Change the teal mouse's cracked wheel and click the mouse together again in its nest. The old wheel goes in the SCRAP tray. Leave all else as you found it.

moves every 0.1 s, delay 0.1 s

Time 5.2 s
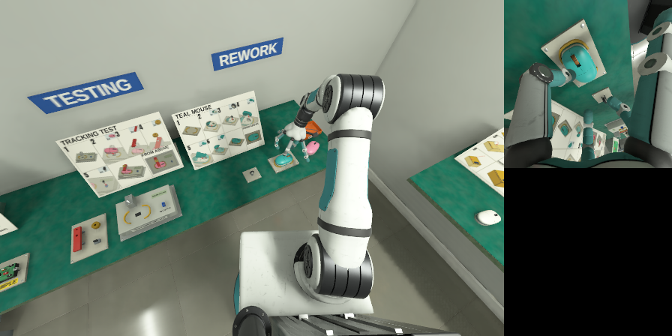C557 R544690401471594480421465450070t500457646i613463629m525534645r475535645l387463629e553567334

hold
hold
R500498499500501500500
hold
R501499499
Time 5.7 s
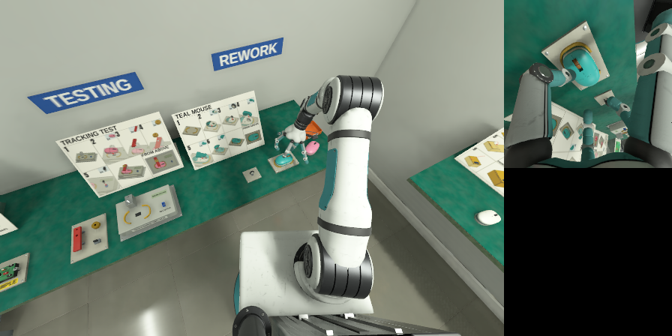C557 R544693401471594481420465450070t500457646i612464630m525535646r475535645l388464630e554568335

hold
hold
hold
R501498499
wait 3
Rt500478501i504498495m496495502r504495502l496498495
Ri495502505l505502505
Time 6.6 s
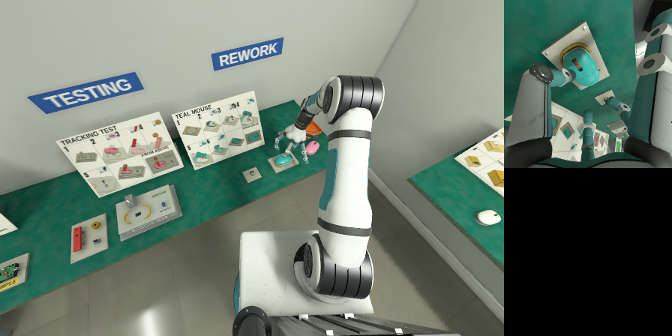C557 R544693401471594482420465451070t500456646i612464630m525535646r475535645l388464630e554567335

Ri490503509m496495502r504495502l510503509
Ri490503508m497495502r504495502l510503508
Rt500498500i493502505m496494501r504495501l507502505
Ri494502504m495493500r504494501l507502504
Ri493503504m494492499r505493500l507503504
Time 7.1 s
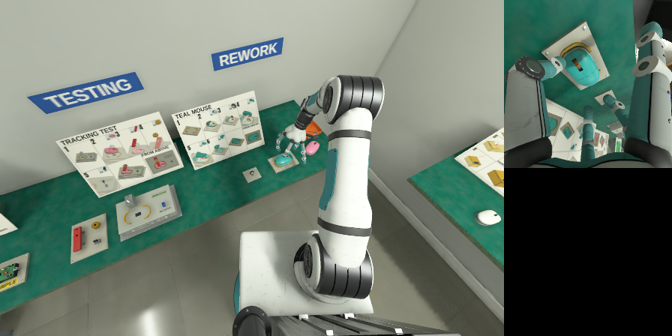C557 R544693401471594482420465451072t500435647i601467639m520527649r481527648l399467639e554567335

Ri493502504m494492498r505492499l508503504
Ri494502503m495493498r506492498l508503504
Ri494502503l508502503
Ri494502502l507502503
Ri495502502l506502502
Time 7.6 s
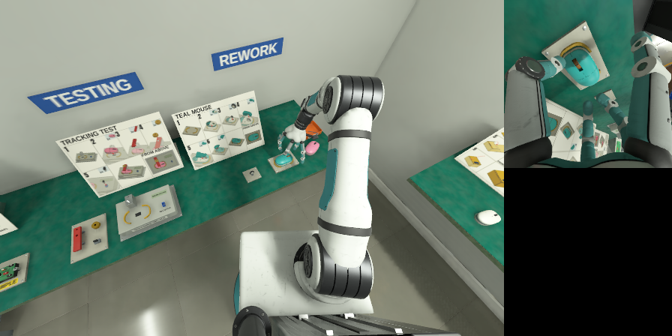C557 R544693401471594482420465451056t500435647i592470644m513517647r488517647l411471645e554567335

R501501499i495502502l506502502
R501508498i495502502
R501515498i495501501l505502501
R500519498i496501501
R500518498i496501500l504501500
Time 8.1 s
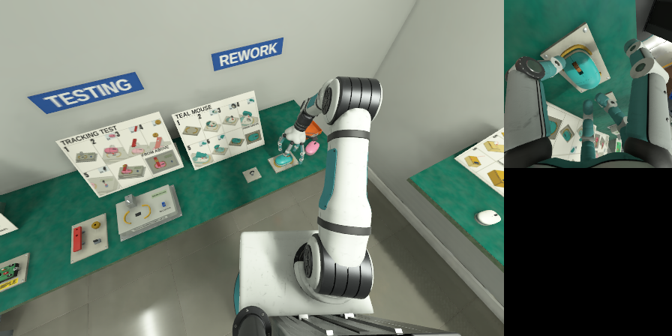C557 R545696401471594482420465451055t500435647i584473647m512517647r488517647l418473647e554569336

R501515498i496501500l504501500
R501512498i496501500l504501500
R501510498501499500500i495502500l505502500
R500510498501499499500i495502500l505502500
R498510497i495502500l505502500
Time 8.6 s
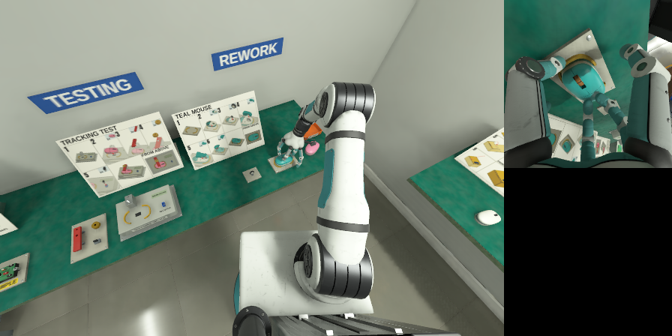C557 R545704400471594482421466450055t500435647i576475647m512517647r488517647l426476647e554574339

R497514495i494502500r499499500l505501500
R498514496i494502500m498499500l505501500
R499514496i495502500m498500501r498500502l504501499
Ri496501500m496499501r500499502
Rm495498501r501498501
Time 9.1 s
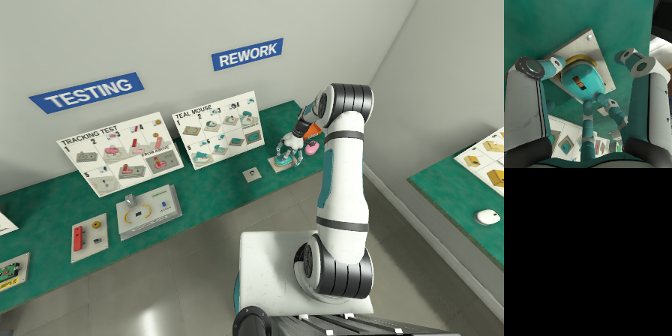C557 R544705401470594482421465450054t500435647i568478647m512516645r488516645l433478647e554575340

Rm494497500r503497501
hold
Rt500514500m501501501r501502501
Rt500525498m501502501r501503502
Rt500527496m501503501r501504502
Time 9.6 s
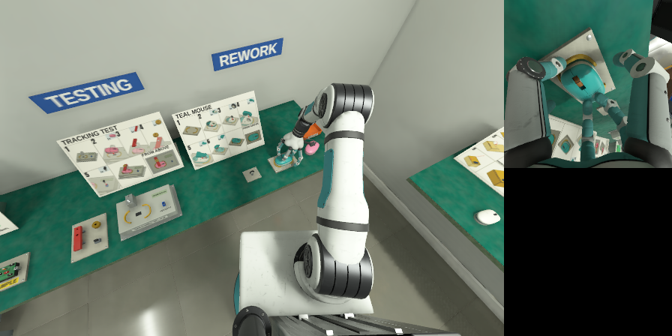C557 R544705401470594482421465450051t500440647i567478647m512516646r488516646l434478646e554575340

Rt500526494m500502502r502502502
Rt500526493m500499501r502498501
Rt500526493m498493500r502493500
Rm500492500r499491500
hold
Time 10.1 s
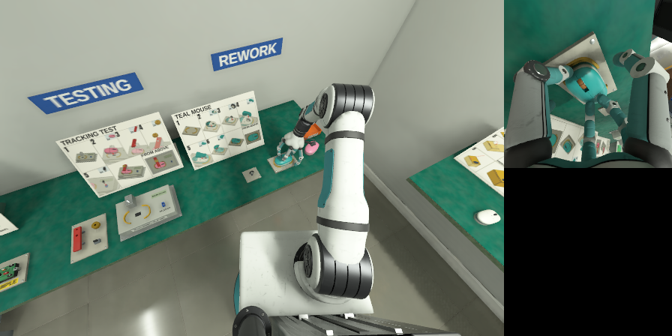C557 R545705402470594482421465450050t500451645i567478647m513522648r489522648l434478646e554575340

hold
hold
hold
hold
hold
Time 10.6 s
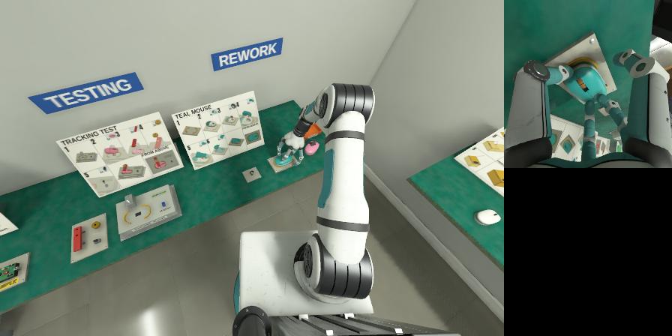C557 R545705402470594482421465450049t500451645i567478647m513521648r489521648l434478646e554575340

hold
hold
R492514492503500494500
R491513491506500490500
R492513492504500491500
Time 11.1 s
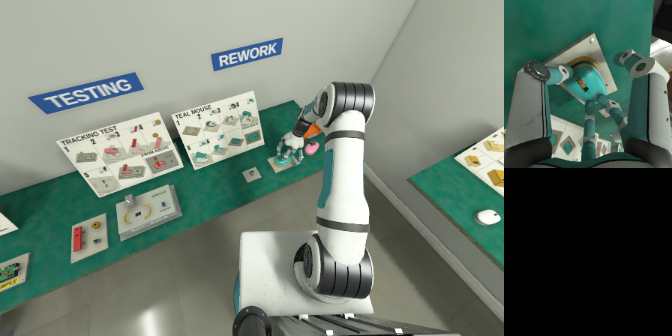C557 R544704401474596485419470449049t500450645i567478647m513521648r489520648l434478646e553574339

hold
R494515493500500498500
hold
hold
hold
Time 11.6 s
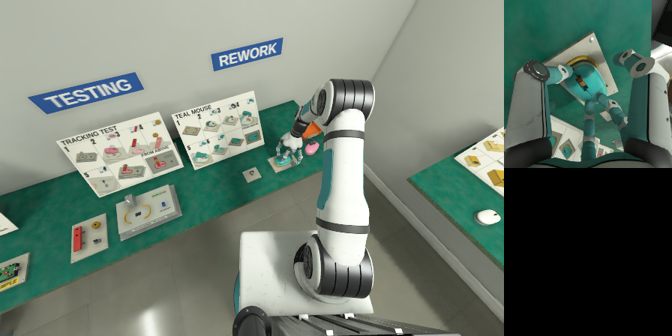C557 R544704401478597488418475449048t500449646i567478647m513520648r489519648l434478646e551571338

hold
hold
hold
hold
hold
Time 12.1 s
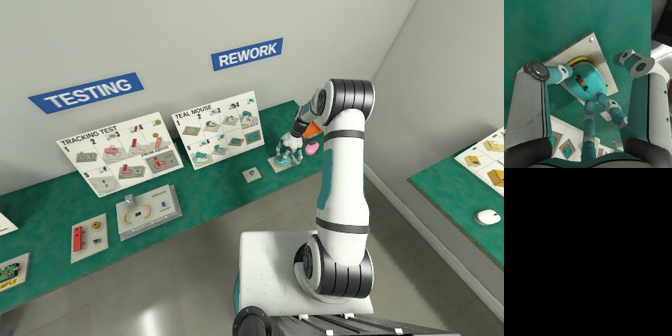C557 R544704401478597488418475449048t500449646i567478647m513520648r489520648l434478646e551571338

hold
Rt500499501m499496499r499497499
Rt500482500m498494497r498494497
Rt500476498m497492496r496493497
Rt500478497m496494497r496494498
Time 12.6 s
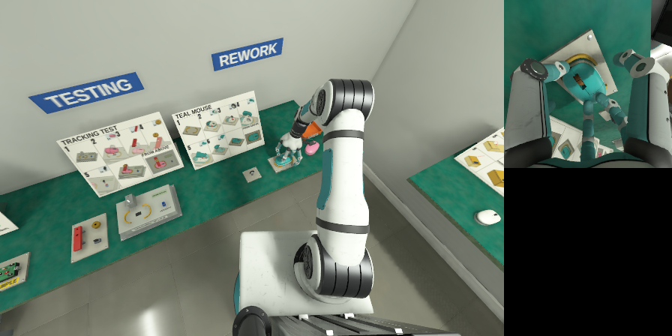C557 R543704401478597487418475449053t500434646i567478647m513514644r488514644l434478646e551571338

Rt500497500m495497501r496498502
Rt500510501m492498500r499499502
Rt500514502m490500500r503500502
hold
hold
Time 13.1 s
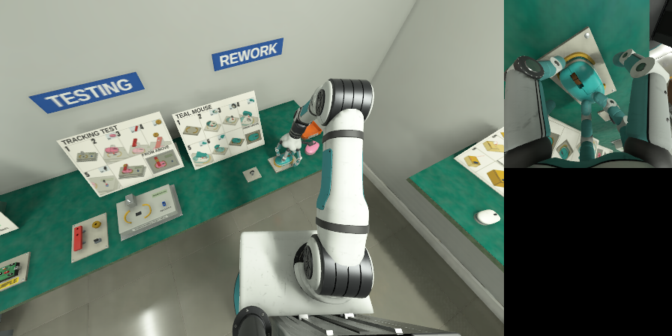C557 R543704400479597487418475448050t500436646i567478647m511513644r487513644l434478646e551571338

hold
R502504500500500500500
R504497501498502502500
R505496500497514505500t500501500m503503502r502504502
R505499498497524507500m509505503r500505502
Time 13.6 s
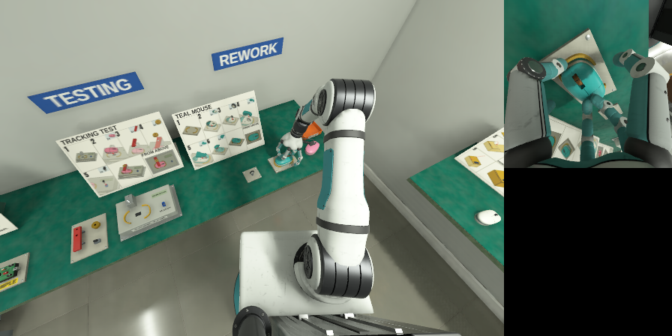C557 R544703400476596486417472452046t500438647i567478647m504513644r489513645l434478646e552571337

R504504496498518505500t500499500m508504503r499504502
R502509496500507501500m502501501r499501500
R499511497r499499500
R497514495t500499500r497497500
R498514496m499499500r496496501
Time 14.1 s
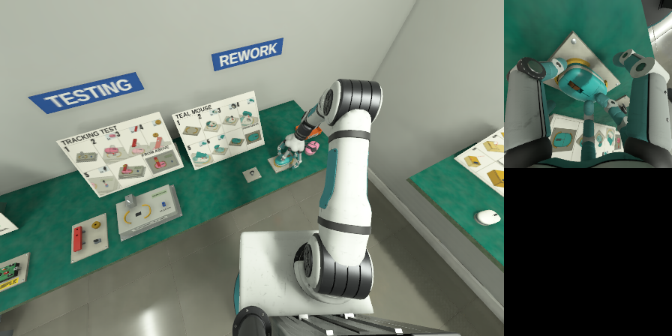C557 R545705400467594490411466471053t500438647i567478647m512517646r489517646l434478646e556571338

Rr496496502
Rm499500501r497494501
Rr498492501
Rt500512500m499501502r498491500
Rt500521499m498501502r498491500
R499515496t500519499m498502502r497491500
R498515496m498503501r496491500
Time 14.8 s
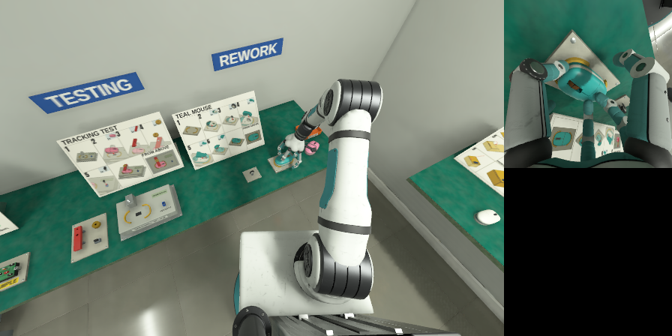C557 R545705400467594491411465470049t500443647i567478647m512517647r489517647l434478646e556571338

Rr496489499
Rm499500499
Rm499499498r496488498
hold
Rm500498499r498497499
Rm500497499r497495499
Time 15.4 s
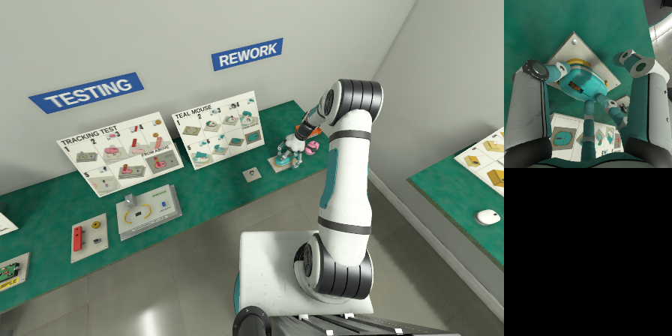C557 R545705400467594492411466470049t500444647i567478647m512518647r489518647l434478646e556571338

Rm501495499r496493499
Rm501493500r495491500
Rm501491500r496489500
Rm502491500
R495513495500500494500
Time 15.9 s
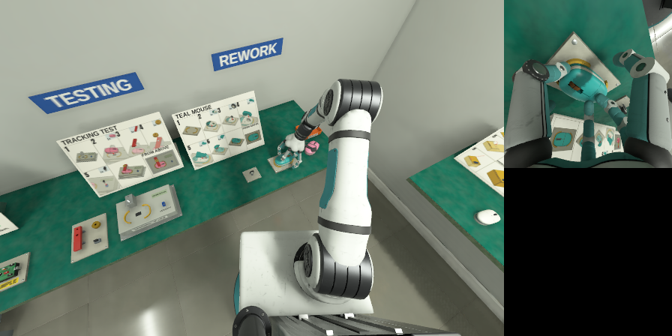C557 R545705400467594491411466470049t500444647i567478647m511517647r489518646l434478646e556571338

R495513495502500489500
R495513495502500490500
hold
R498515497m501502500r499501500
Rm502504501r499502501
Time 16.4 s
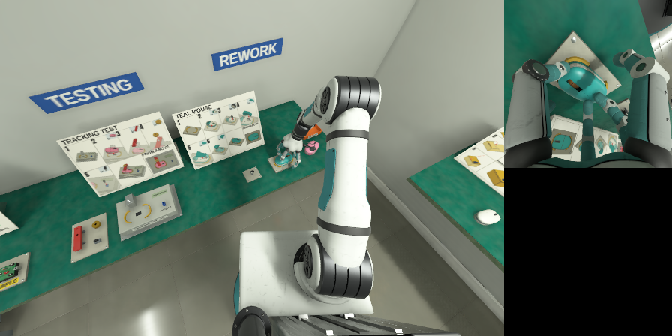C557 R544704400475597494408475470047t500444647i567478647m511515646r489516646l434478646e553568337

Rt500490499m503505501r498503501
Rt500481499m503505503r497501503
Rt500474497m502503503r497498502
Rt500491499m499501502r498495501
Rt500505501m497499502r499494501
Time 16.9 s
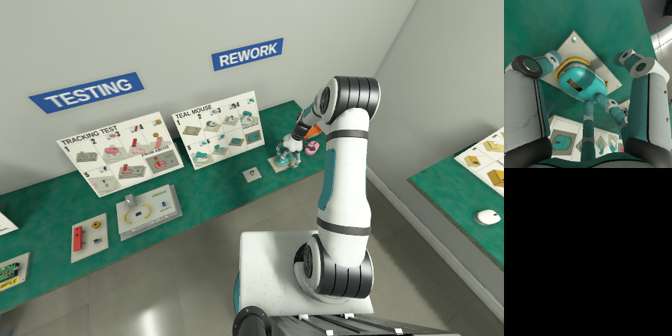C557 R544704400476597494408475470061t500423646i567478647m512515645r489516645l434478646e553568337

Rt500511502m495499501r500493500
hold
hold
hold
hold
R502508499499500499500
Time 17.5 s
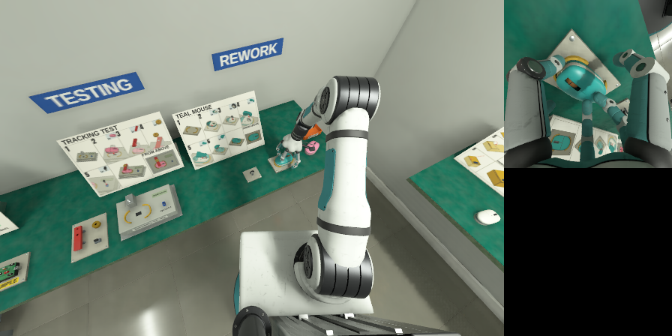C557 R544704400475597493408475470051t500433647i567478647m511513645r488513645l434478646e553568337

R503502500498500500500
R503497501t500502500m502504502r500503502
R502491500m504507502r500506502
R501488499501499498500m504504502r499507502
R500488498501500497500m501501500r499503500
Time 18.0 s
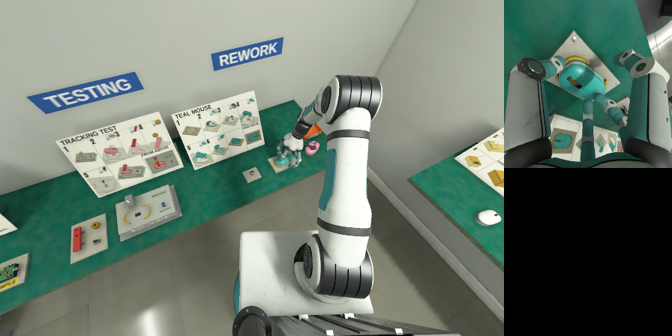C557 R544702399475597492408474470055t500435647i567478647m512518647r489517647l434478646e553567335

R500493498501500498500t500501500r500499500
Rt500501499m499498499
Rr500498500
Rm500499500
R500499499500502500500t500515497i522493496m505506495r495506495l477493497
R501498499499509499500t500525494i545486483m511515496r490514495l454485483
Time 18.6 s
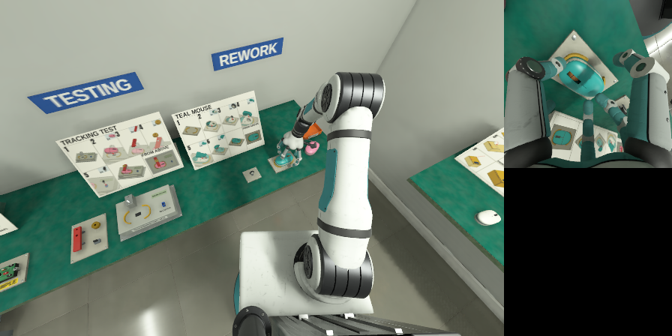C557 R544700399477597493408476470054t500437646i567478647m512517646r488517647l433478646e552565333

R501497499498518497500t500519497i538488486m511515497r489515497l462488486
R502497500498526496500t500509499i525492486m509512500r491512500l476492486
R503497501498531496500i509497493l491497493
R504498501498533496500
R504499500497533496500
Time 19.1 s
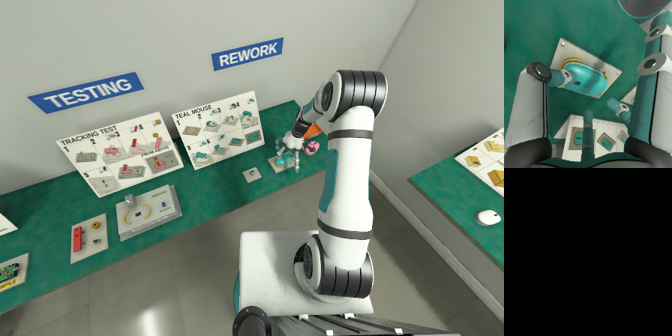C557 R545699400481598498402481512065t500459643i612464630m524533643r476532643l388463630e551562331

R504499501497533496500
R504500501497533495500
R503500501497534495500
R503500501498534496500
R504501501498532496500
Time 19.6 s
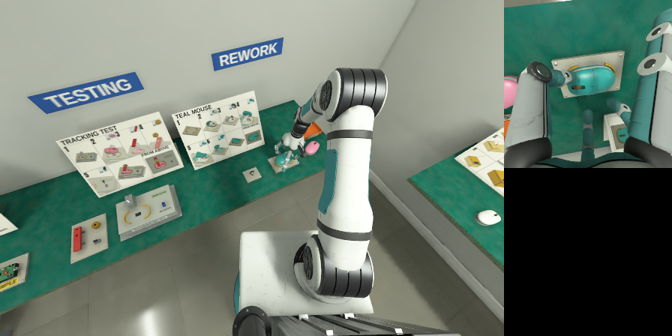C557 R547699401489599501423490563066t500459643i612464630m524533643r476533643l387463629e550561331

R504501501497530496500
R504501501498527496500
R504501501498524497500
R504501501498521497500
R504501501499517498500
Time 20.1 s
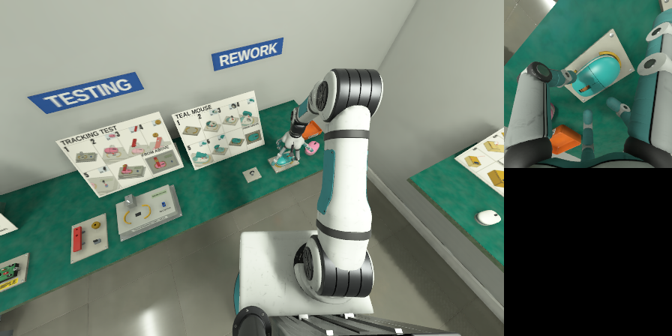C557 R549700402497600501469498595066t500459643i612464630m524533643r476533643l387463629e548562332

R503502501499513498500
R503502501499510499500
R502501500500506499500
R502500499
R501499499500500500500
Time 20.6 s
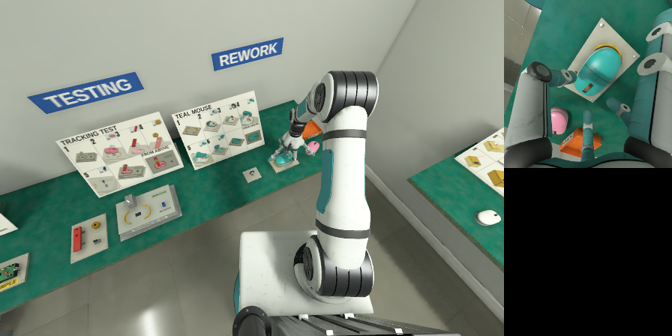C557 R550701402500600500488500599066t500459643i612464630m524533643r476533643l387463629e548563332

hold
hold
R501509499t500502498m499498498r501499498
R501519499t500502500m499498500r501499500
R501520499t500505499i498500501m497496499r503496499l502501502
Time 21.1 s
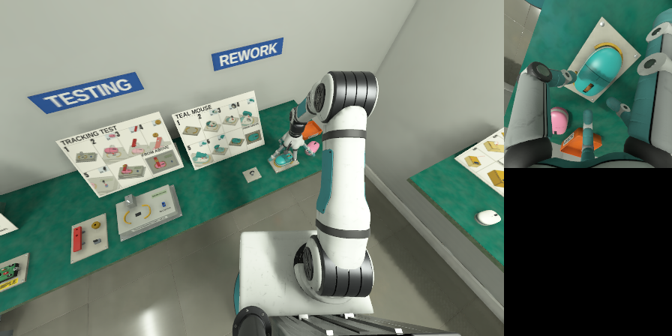C557 R550703402500600500488500599064t500460642i612464630m524532642r476532642l387463629e548566335

R501514500t500501499i500500499m499500500r500499500l501500500
R501507498m500500498r500500498l500500499
R501502498t500498499i502499498m501501499l499500499
Ri502499498
hold
